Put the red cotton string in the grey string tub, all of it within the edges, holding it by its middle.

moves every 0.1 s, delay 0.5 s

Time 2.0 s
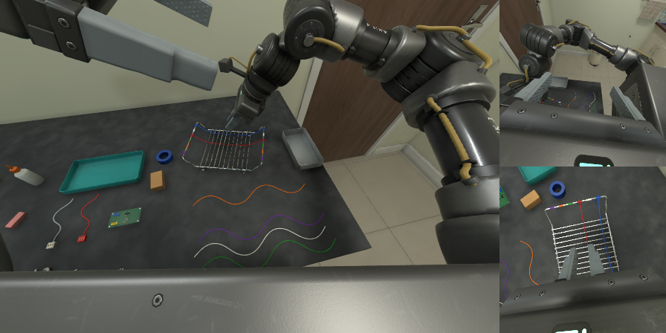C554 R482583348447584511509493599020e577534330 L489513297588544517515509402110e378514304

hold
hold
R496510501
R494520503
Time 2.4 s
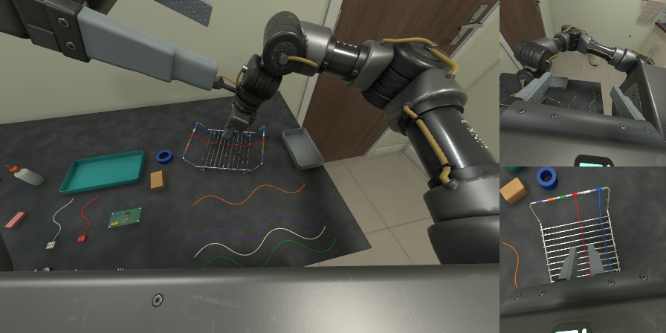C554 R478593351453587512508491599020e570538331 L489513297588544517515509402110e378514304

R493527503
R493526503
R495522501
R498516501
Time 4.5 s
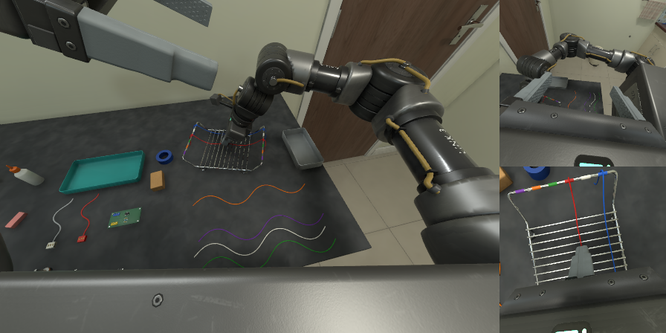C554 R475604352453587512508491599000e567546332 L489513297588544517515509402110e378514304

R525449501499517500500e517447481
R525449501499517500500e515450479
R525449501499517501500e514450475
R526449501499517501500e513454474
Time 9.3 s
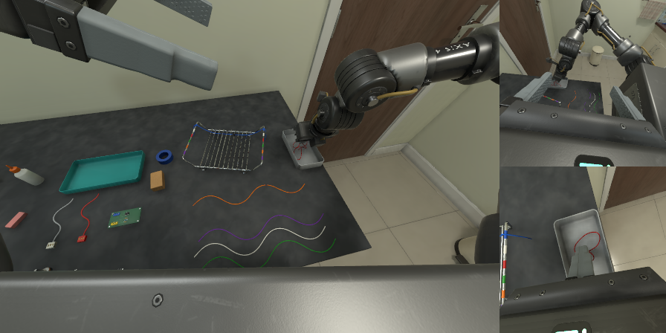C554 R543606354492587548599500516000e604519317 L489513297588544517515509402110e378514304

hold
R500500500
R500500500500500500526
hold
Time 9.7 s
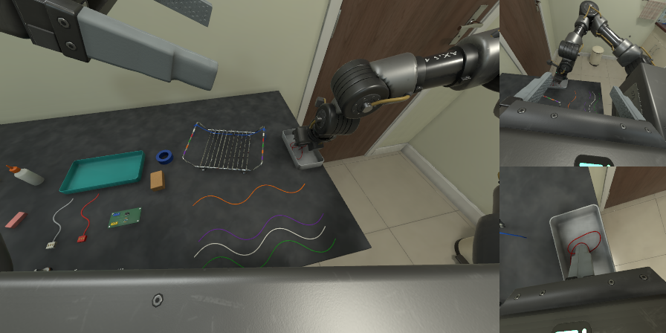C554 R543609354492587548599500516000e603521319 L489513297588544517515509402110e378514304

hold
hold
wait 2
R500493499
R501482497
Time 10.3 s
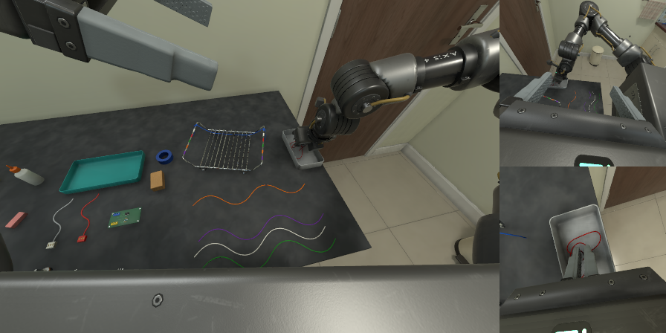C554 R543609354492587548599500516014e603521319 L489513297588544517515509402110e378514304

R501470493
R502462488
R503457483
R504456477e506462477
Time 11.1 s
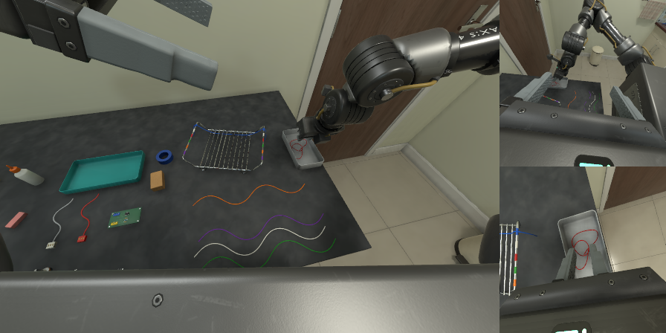C554 R544597351492587548599500517026e605514315 L489513297588544517515509402110e378514304

R503477483e502476476
R501490492
hold
hold
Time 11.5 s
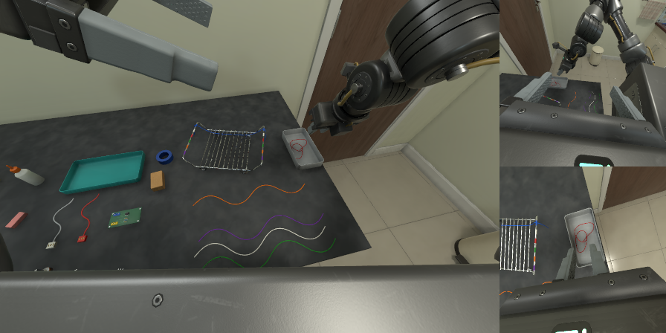C554 R546579340492587548599500517026e607500305 L489513297588544517515509402110e378515305

R500500500
hold
hold
R500499500
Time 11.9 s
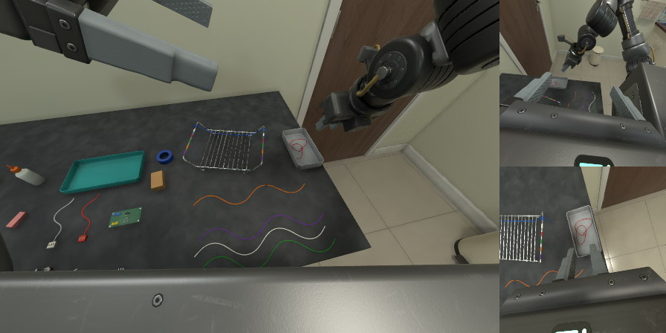C554 R547572335492587548599500516026e609489295 L489514297588544517515509402110e378515305

hold
hold
hold
hold
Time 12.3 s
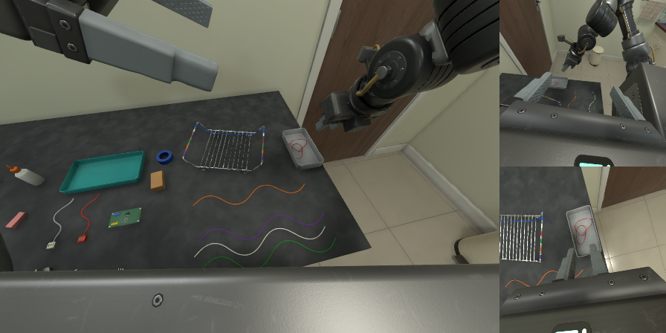C554 R547572335492587548599500516026e608489295 L489514297588544517515509402110e378515304

hold
hold
hold
hold
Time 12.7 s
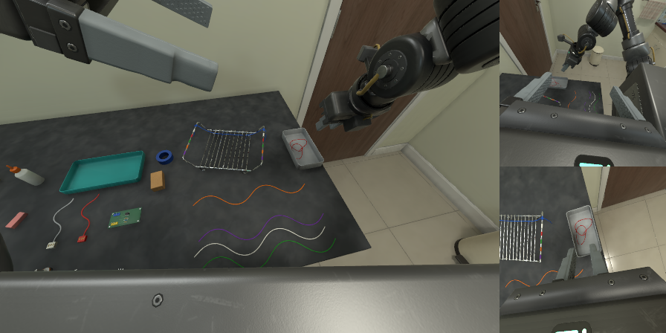C554 R547571335492587548599500516026e608489295 L489514297588544517515509402110e378515304

hold
hold
hold
hold
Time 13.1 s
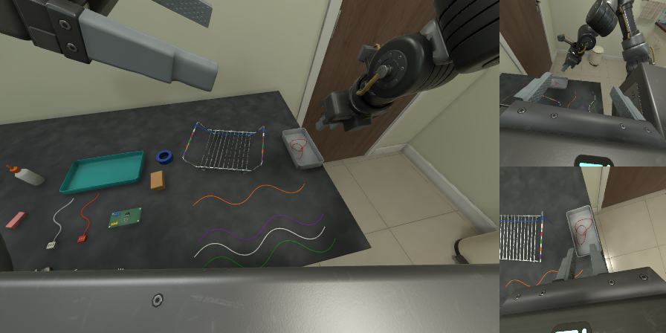C554 R547571335492587548599500516026e608489295 L489514297588544517515509402110e378515304

done
